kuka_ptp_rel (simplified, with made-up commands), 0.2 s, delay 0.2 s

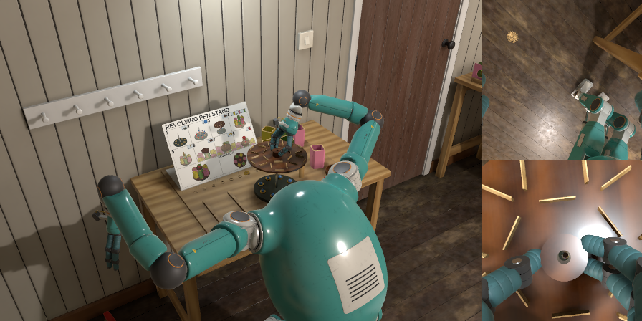R joints 112 95 -51 117 -54 82 -116, 436 -194 996, 6 45 -89, 99 -13 0, 31, tips 0 -23 145, 12 24 146, -12 25 146. L joints 116 141 -66 108 -65 110 -53, 262 548 1009, 0 0 -100, 61 -79 0, 126, tips 0 75 145, 12 -74 147, -12 -74 147. Torso joints 330. Base. Camera -811 807 1998, 70 -46 -55, -57 -82 -3

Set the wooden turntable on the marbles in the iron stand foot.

R: PTP_REL {A1 -0.65, A2 0.56, A3 0.03, A4 1.02, A5 -0.50, A6 -1.16, A7 -0.17}
R: GRIP(15.8)
